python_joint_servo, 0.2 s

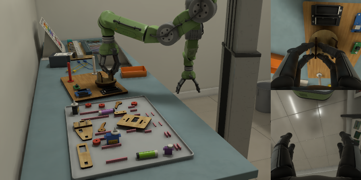R joints 92 -13 23 46 162 66 62, 71 -458 601, 0 0 -100, 99 13 0, 126, tips 18 -74 147, 18 74 147, -18 74 147, -18 -74 147. L joints -19 6 36 64 131 133 -3, 519 49 903, 1 -1 -100, 89 46 1, 6, tips 18 11 146, 18 -11 146, -18 -11 146, -18 11 146. Torso joints 789. Base. Camera 284 1371 1314, 8 -93 -36, -100 -7 -3
right.servo_j([1.611, -0.228, 0.410, 0.797, 2.830, 1.149, 1.084])
right.gripper.move(0.126)
right.move_thumb(0.018, -0.074, 0.147)
right.move_index(0.018, 0.074, 0.147)
right.move_middle(-0.018, 0.074, 0.147)
right.move_ring(-0.018, -0.074, 0.147)
left.servo_j([-0.323, 0.101, 0.623, 1.125, 2.294, 2.317, -0.049])
left.gripper.move(0.006)
left.move_thumb(0.018, 0.011, 0.146)
left.move_index(0.018, -0.011, 0.146)
left.move_middle(-0.018, -0.011, 0.146)
left.move_ring(-0.018, 0.011, 0.146)
torso.move(0.789)
base.move(0.000, 0.000, 0.000)

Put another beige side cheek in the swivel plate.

left.servo_j([-0.324, 0.086, 0.693, 1.119, 2.230, 2.409, -0.113])
left.gripper.move(0.016)
left.move_thumb(0.018, 0.015, 0.146)
left.move_index(0.018, -0.017, 0.147)
left.move_middle(-0.018, -0.016, 0.147)
left.move_ring(-0.018, 0.016, 0.147)
